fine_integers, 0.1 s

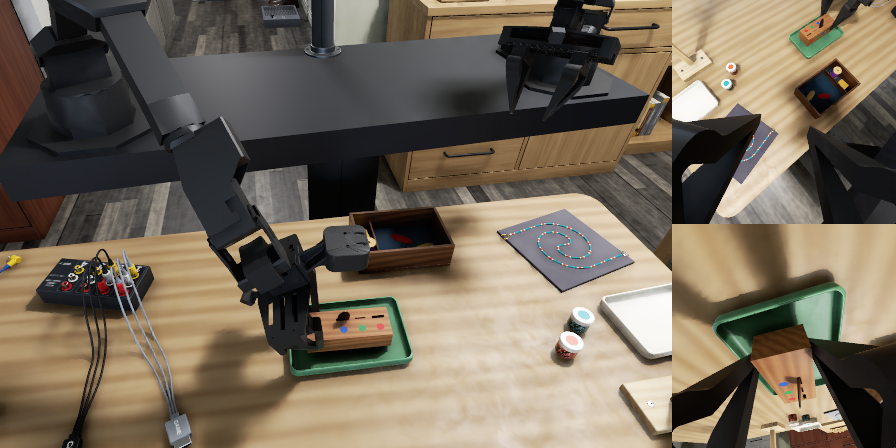R 506 -173 33, 3 40 -92, -99 13 2, 43. L 352 175 231, 36 -37 -86, -83 -54 -11, 45. Camera 840 -241 507, -73 20 -65, 25 97 1
50608,-17325,3300,-18588,21194,4070,4342,35197,17516,23067,25171,-14151,7652,4485

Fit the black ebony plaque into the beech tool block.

50609,-17297,2594,-18572,21188,4083,3323,35207,17502,23068,25171,-14151,7653,4486
